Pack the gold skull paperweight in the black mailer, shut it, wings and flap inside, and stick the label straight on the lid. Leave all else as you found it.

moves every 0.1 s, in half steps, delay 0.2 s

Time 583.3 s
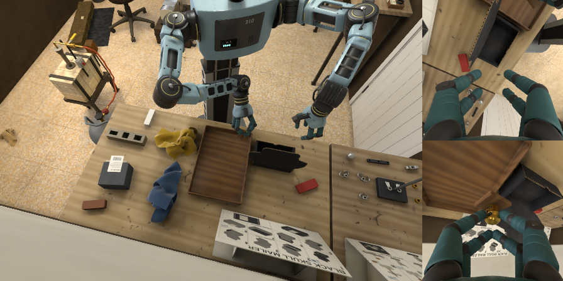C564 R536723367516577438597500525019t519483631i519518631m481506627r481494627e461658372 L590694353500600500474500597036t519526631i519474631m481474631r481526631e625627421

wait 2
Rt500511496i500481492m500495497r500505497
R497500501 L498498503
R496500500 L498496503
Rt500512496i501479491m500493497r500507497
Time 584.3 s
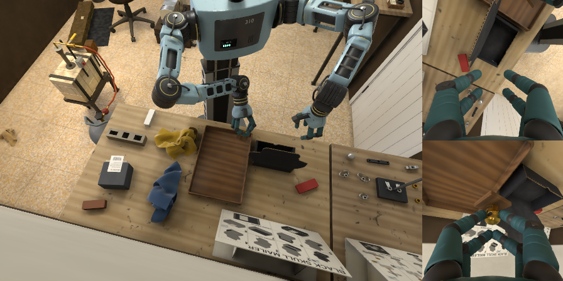C564 R536723367516577438597500526019t519483630i519518631m481506627r481494627e460658372 L590694354500600500474500597036t519526631i519474631m481474631r481526631e625627421

Rt499511496i501482492m500495497r500505497 B500501499
Ri501482493m500496498 B500507494
Ri501483493r500504498 B501517486
Rt500510497i501483493 B502526478
B503535471
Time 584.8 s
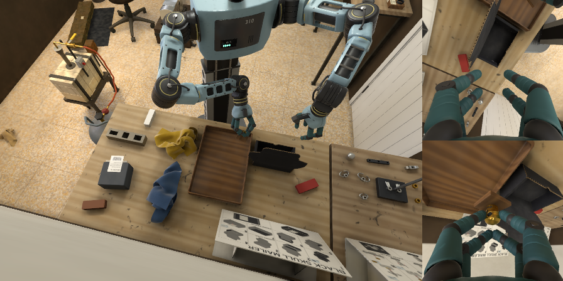C564 R536723367516577438597500525019t518483631i519518631m481506627r481494627e461658374 L589694353500600500475500597036t519526631i519474631m481474631r481526631e627627420

B503543464
B504550458
B505555454
Ri501484493m500496498r500504498 B506558451
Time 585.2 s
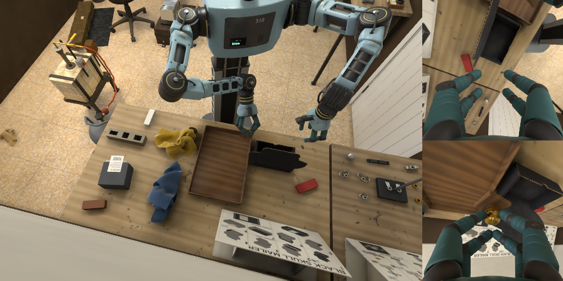C564 R544723369508577436599500513019t518482631i519518631m481506627r481494627e469658383 L595694349500600500487500599036t519526631i519474631m481474631r481526631e639627411

B506560449
Rm500497498r500503498 B506561448
Ri501484494 B505560449
B505558451
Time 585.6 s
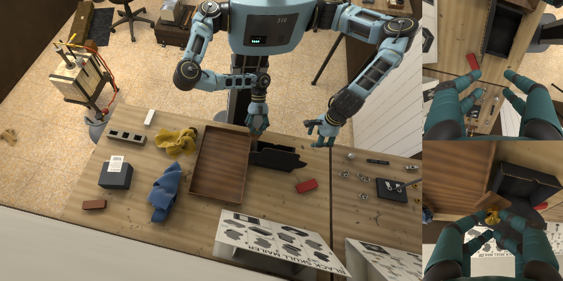C564 R554723369498577436600500498019t518482631i519518631m481506627r481494627e482658396 L602694342500600500502500600036t519526631i519474631m481474631r481526631e654627397

Rt500511496i501482493m500495498r500505498 B505554455
Rt500512495i501481492m500494497r500506497 B504548459
Ri501481492 B503542465
Ri501481492m500494497r500506497 B503534471
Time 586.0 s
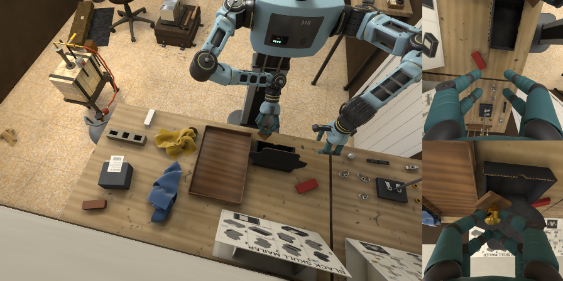C564 R564723369489577437599500484019t518483631i519518631m481506627r481494627e496658405 L607694335500600500516500599036t519526631i519474631m481474631r481526631e666627382

Rt500512496i501479492m500493497r500507497 B502525479
Rt500513495i501478490m500492496r500508496 B501515487
Ri501478490m500491496r500509496 B500506494
Rm500492496r500508496
